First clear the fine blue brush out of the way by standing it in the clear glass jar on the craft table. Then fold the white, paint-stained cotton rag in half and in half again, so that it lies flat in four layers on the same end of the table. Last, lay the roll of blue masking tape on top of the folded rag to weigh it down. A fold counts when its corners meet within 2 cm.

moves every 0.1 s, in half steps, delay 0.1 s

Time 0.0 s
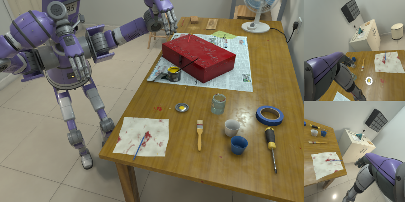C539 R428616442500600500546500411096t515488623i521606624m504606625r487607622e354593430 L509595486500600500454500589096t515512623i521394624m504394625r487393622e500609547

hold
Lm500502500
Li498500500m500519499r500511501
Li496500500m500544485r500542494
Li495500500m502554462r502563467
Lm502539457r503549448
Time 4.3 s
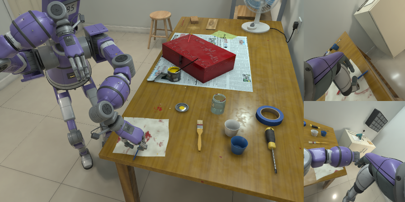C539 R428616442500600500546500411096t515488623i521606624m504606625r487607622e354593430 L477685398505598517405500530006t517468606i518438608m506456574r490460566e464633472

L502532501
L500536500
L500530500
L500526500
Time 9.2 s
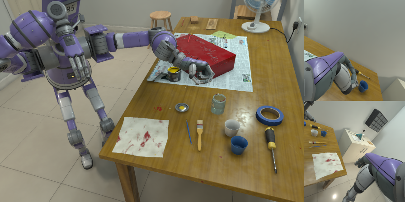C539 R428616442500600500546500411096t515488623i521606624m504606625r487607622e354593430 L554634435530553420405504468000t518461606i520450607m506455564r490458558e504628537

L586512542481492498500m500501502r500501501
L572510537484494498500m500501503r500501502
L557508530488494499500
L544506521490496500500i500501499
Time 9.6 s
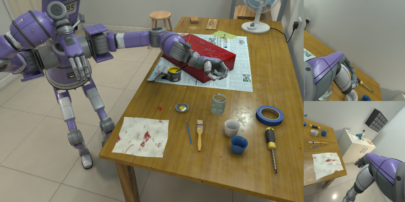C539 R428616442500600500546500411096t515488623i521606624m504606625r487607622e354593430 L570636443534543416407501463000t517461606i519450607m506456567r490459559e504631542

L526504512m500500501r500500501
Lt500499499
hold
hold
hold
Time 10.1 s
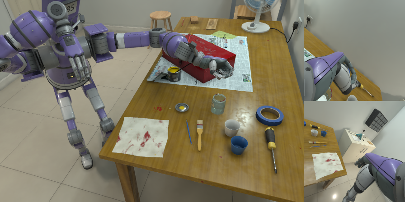C539 R428616442500600500546500411096t515488623i521606624m504606625r487607622e354593430 L574636444535541416407500462000t517461606i519449607m507456568r490459560e504632542

L480506497513504502500
L459514494528510506500t501500500i500499500m500500502r500500501
L450516493534512508500t500504501i499494501m500501503r500501504
L449518492534514508500t500506502i499490501m500502504r500501505
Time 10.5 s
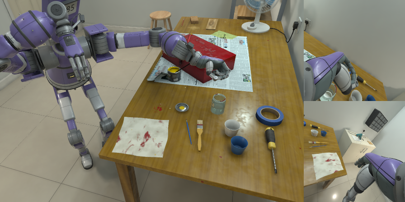C539 R428616442500600500546500411096t515488623i521606624m504606625r487607622e354593430 L567639443529554421406503467000t518462606i519447608m507457569r490459562e504630542

L449518492534514508500t500505500i499492500m500501503r500501504e500482490
L449520492537514508500t500503500m500500502
L448524489535514506500m500499502
L448536486534514508500
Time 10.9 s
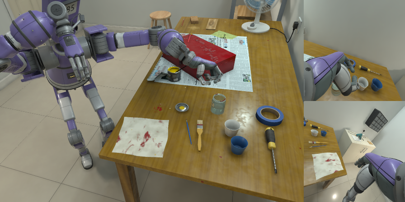C539 R428616442500600500546500411096t515488623i521606624m504606625r487607622e354593430 L556644442518574435403505478004t517467606i518439608m507458573r490460566e504627539

L446554485534512508500
L443570480534512508500m500499501
L441582478531512508500
L444586478530512507500e498508463
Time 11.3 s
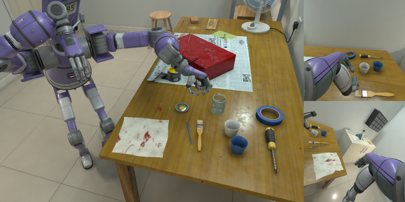C539 R428616442500600500546500411096t515488623i521606624m504606625r487607622e354593430 L544658439509588453401503487005t517467607i518439608m507457574r490460566e504629533

L447588480530512507500e496506462
L452586481528510506500
L468580489521508506500
L483574492515506504500
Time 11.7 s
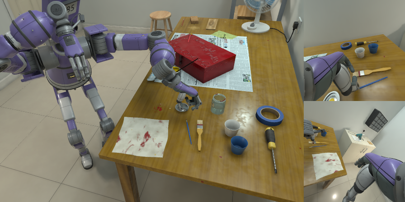C539 R428616442500600500546500411096t515488623i521606624m504606625r487607622e354593430 L534676436502595470400501495005t517468607i518439608m507457574r490460566e503631526

L495562496509504502500
L498546499504502501500
L500526500
hold
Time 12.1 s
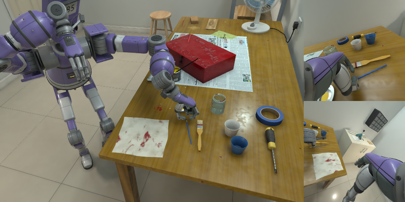C539 R428616442500600500546500411096t515488623i521606624m504606625r487607622e354593430 L533686436501597474400500497005t517468607i518439608m507457574r490460566e502635524

L500500500500500500500
hold
L500502500
L501518498500500497500
L501534498499498494500e499506494
L500538500500498493500
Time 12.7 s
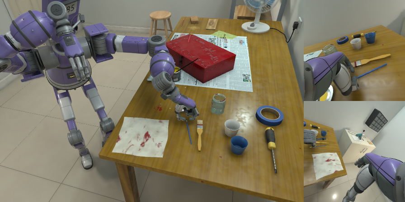C539 R428616442500600500546500411096t515488623i521606624m504606625r487607622e354593430 L533689436502597474400501497005t517468607i518439608m507457574r490460566e502636523

L500528500
L499518502
hold
hold
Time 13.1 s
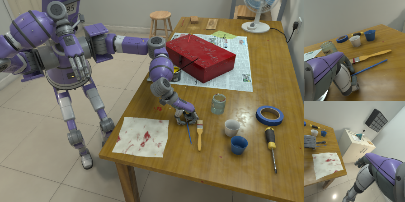C539 R428615442500600500546500411096t515488623i521606624m504606625r487607622e354593430 L533693436505596474400504496004t518467605i518439608m507457574r490460566e502637523

L503504502t500498501i500503500
L503500502t500496501i501505500
L504498501501498498500
Li501505500
L500500500t500499500i500505500
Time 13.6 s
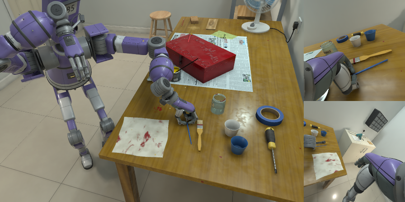C539 R428616442500600500546500411096t515488623i521606624m504606625r487607622e354593430 L534693436505597474400504496000t518463606i519443608m507457574r490460566e502637522

Lt500498500i500505500
Lt500498500
Lt500501499i500501499
L500500500t500498498i501503498m500500498r500500498
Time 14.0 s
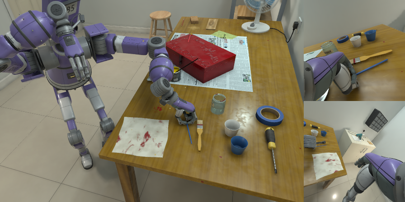C539 R428616442500600500546500411096t515488623i521606624m504606625r487607622e354593430 L534692436506596474400505495000t518462607i519447609m507457574r490460566e502637522

L500494500i501504497m500500497r500500497
L500484500t500497499m500500497r500500497
L500474500m500500497r500500497
L500468500t500496498m500500497r500500497
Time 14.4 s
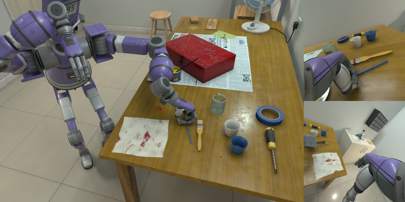C539 R428616442500600500546500411096t515488623i521606624m504606625r487607622e354593430 L534690436506596474400505496000t518463606i519448608m507456571r490460563e502636523

L500458500m500500497r500500497
L500452500m500500497r500499497
L500466500
Lt500497499i500503499m500500497r500499499
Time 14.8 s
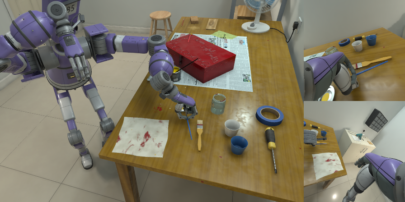C539 R428616442500600500546500411096t515488623i521606624m504606625r487607622e354593430 L534682436506596474400505495000t518463606i519448608m507456567r490459559e502633523

Lt500498499m500499498r500499500
Lm499500500r500499501
L500496500503502500500m500500502
L506476499511510496500r500500501
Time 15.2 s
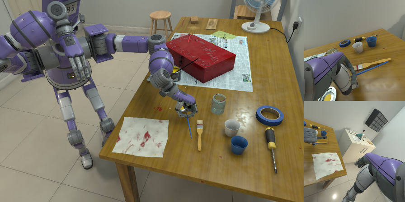C539 R428616442500600500546500411096t515488623i521606624m504606625r487607622e354593430 L534681436506597475400505496000t517463606i519448608m506456566r490458559e502633523

L511456498521518488500e496470489
L514444498526524485500
L513444500528524486500
L513448500528524486500
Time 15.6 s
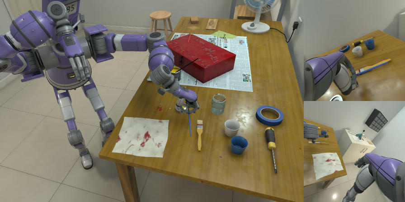C539 R428616442500600500546500411096t515488623i521606624m504606625r487607622e354593430 L536672436511599488401512510000t517463606i519448608m507456567r490458559e501627520

L514448498528524486500
L516450499529524484500
L517456500529524484500
L522462501529524484500
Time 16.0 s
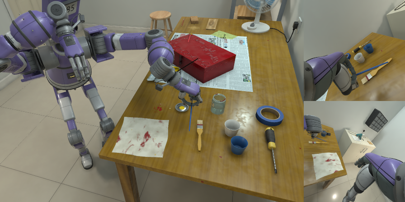C539 R428616442500600500546500411096t515488623i521606624m504606625r487607622e354593430 L539662437520598505406518529000t517463606i519448608m507456567r490458559e500623517

L522466501528524486500
L522470501528524486500
L522468501528524486500
L519468502528524486500t501498499
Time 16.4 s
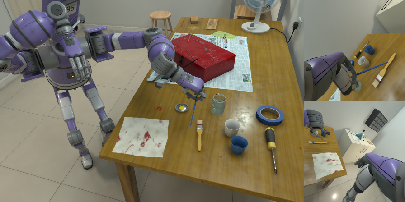C539 R428616442500600500546500411096t515488623i521606624m504606625r487607622e354593430 L544655438532592520415519549000t517463606i519448608m507456567r490458559e499620515

L519470502528524486500e494480495
L520470503526524485500t501497499i501503498
L520470503526526485500
L520472503528526486500i501504498m500500499r500500499
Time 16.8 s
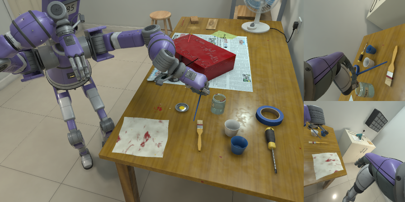C539 R428616442500600500546500411096t515488623i521606624m504606625r487607622e354593430 L549648439546583531427516566000t518463606i519448608m507456567r490458559e498616515

L522470504529524484500
L520468503529524484500t500496498
L520470503528524486500i500504497m500500499
L519472504528524486500r500499499
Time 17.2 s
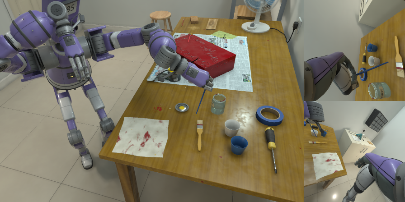C539 R428616442500600500546500411096t515488623i521606624m504606625r487607622e354593430 L554641439560570538441507581000t518463606i519448608m507456566r490458559e497614515

L521472506528524486500
L524472505528524486500t501497499i501503498
L528478506528524486500m500500501r500501501
L535488506528524486500t500497499r500501502
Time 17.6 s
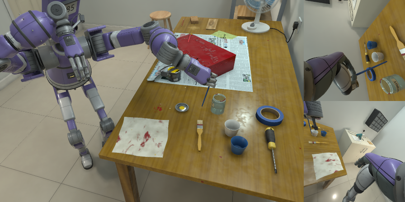C539 R428616442500600500546500411096t515488623i521606624m504606625r487607622e354593430 L559635440573556539456495590000t518463606i519448608m507456565r490457558e497613516

L544500511526524485500m499500502e504498511
L550510513526524485500
L555512514528524486500m500500501
L550514513525522486500t500496498
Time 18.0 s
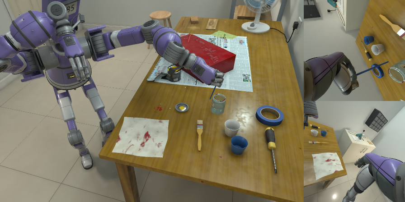C539 R428616442500600500546500411096t515488623i521606624m504606625r487607622e354593430 L569635442585540535471481594000t518463607i520448608m506456567r490458560e498613518

L544514511521520488500i500504497m500500499r500500499
L527508508513512492500m500500498
Lt501496498
Lr500499499
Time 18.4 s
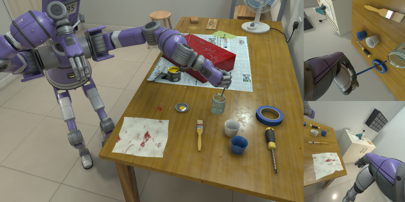C539 R428616442500600500546500411096t515488623i521606624m504606625r487607622e354593430 L576636444591530529479470593000t518463606i519448608m506456566r490458559e499615519

L498500499t501497499i501503498
L500504500t500498499m500500501r500500501
L497520510
L496540519m500500502r500501502
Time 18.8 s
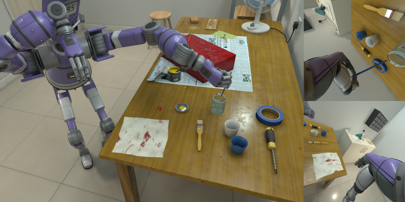C539 R428616442500600500546500411096t515488623i521606624m504606625r487607622e354593430 L576637444591530529480471593000t518463607i519448608m507456566r490458559e499616521

L496562525
L495576524
L496574519e508522523
L497568518e507518518
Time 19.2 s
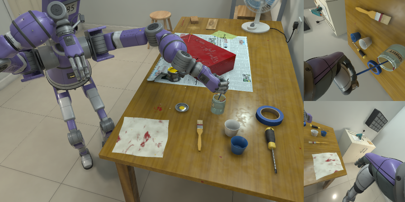C539 R428616442500600500546500411096t515488623i521606624m504606625r487607622e354593430 L575650449591530529479471593000t518463607i520448608m507456568r490459560e502621526

L496556515
L496544512
L498524506
hold
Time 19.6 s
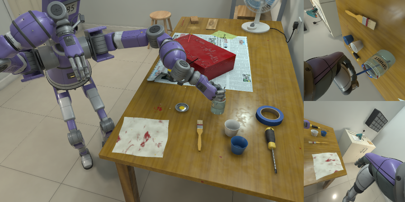C539 R428616442500600500546500411096t515488623i521606624m504606625r487607622e354593430 L575661452591530529479471593000t518463607i520448608m507456568r490459560e503624529

hold
hold
Lt500498500i500501501m500500501
Lt501505507i498490511m499502511r500502505
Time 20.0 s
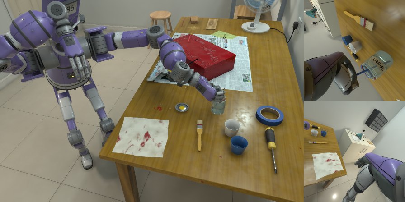C539 R428616442500600500546500411096t515488623i521606624m504606625r487607622e354593430 L575661452591530529479471593000t518463607i520448609m507456568r490459560e503624529

Lt499524517i497469518m498492536r499502527
Lt499541517i499457514m498464552r498478553
Lt498537508i502464504m498439541r498443553
Lt498522500i504481498m500448518r498434529
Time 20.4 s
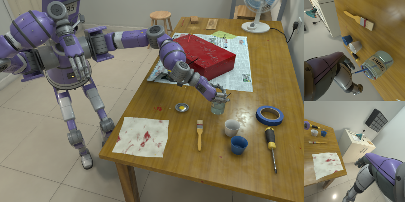C539 R428616442500600500546500411096t515488623i521606624m504606625r487607622e354593430 L575661452591530529479471593072t517501626i518404627m504422623r488437616e503624529

Lt498512497i503490497r500463506
Lm500491499r500486498
Lm500497500r500494499
hold
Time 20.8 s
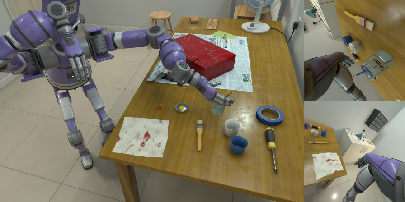C539 R428616442500600500546500411096t515488623i521606624m504606625r487607622e354593430 L575661452591530529479471593096t515512623i521394624m504394625r488396622e503624529

hold
hold
hold
hold
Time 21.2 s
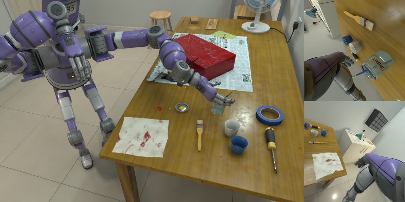C539 R428616442500600500546500411096t515488623i521606624m504606625r487607622e354593430 L575661452591530529479471593096t515512623i521394624m504394625r488393622e503624529

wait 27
R502502501503500500500
R505508506508500499500
R512516514515498496500e505508496
R518524523524498495500e503514492
R523532532535498494500e504518491
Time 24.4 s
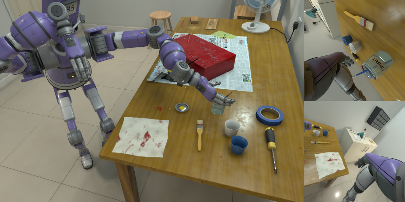C539 R430618445502600507547506412096t515488623i521606624m504606625r487607622e355595430 L575661452591530529479471593096t515512623i521394624m504394625r488393622e503624529

R528536543546500492500e505526486
R532536554556502492500e509532484
R535532564566504492500e508536483
R538526573577508490500e510542483
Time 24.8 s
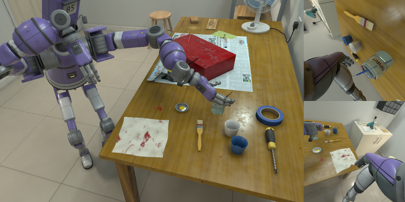C539 R436625456507591541547533418096t515488623i521606624m504606625r487607622e357601427 L575661452591530529479471593096t515512623i521394624m504394625r488393622e503624529

R541512576586514492500e512552481
R544494575597520498500e513554482
R548476569606526502500e512556484
R553456552615534506500e508564483
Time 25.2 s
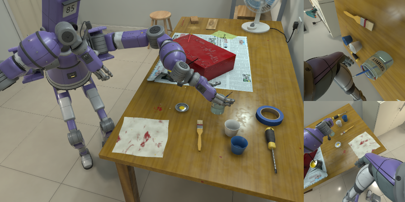C539 R446624473517549586541575449096t515488623i521606624m504606625r487607622e360611423 L575661452591530529479471593096t515512623i521394624m504394625r488393622e503624529

R560442527623540512500e509572484
R566434495629544522500e505578486
R576436459639546532500e507582490
R583450422643546540500e511582496
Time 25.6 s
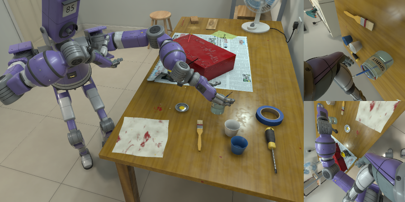C539 R459609477543471585526595519096t515488623i521606624m504606625r487607622e362626421 L575661452591530529479471593096t515512623i521394624m504394625r488393622e503624529

R592478391650546550500e512586501
R596522365657544561500e515592506
R593570352658540566500e513590512
R587612348658538569500e514582515
